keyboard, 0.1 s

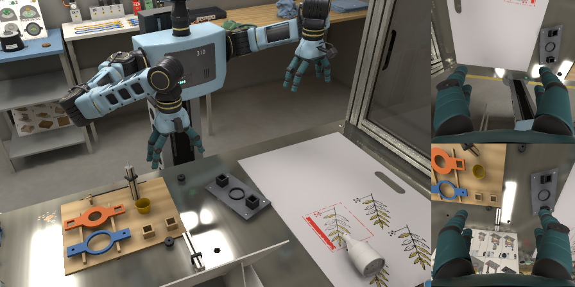R -125 537 734, 0 100 0, 87 0 49, 112, tips 19 -66 131, 19 66 131, -19 66 131, -19 -66 131. L 261 457 973, 0 100 0, -87 0 -49, 112, tips 19 66 131, 19 -66 131, -19 -66 131, -19 66 131. Base. Camera 794, -2 57 82, 100 4 0

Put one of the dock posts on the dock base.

R> a11 f5 w7 q3 x6 thumb 0 8 0 index 0 -8 0 middle 0 -8 0 ring 0 8 0
